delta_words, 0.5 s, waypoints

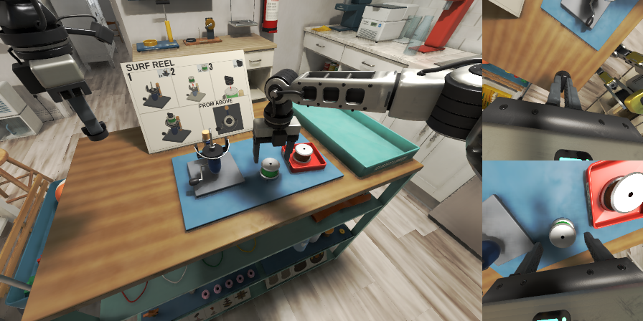R 89 386 413, 0 100 1, 99 0 12, 80. L -276 204 306, 0 100 0, 65 0 -76, 9. Base. Head -7 44. Camera 472, 0 70 72, 100 0 0

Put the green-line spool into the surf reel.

R down 35 away 3 tipaway 0 L right 1 close 9 B500500500 E500500
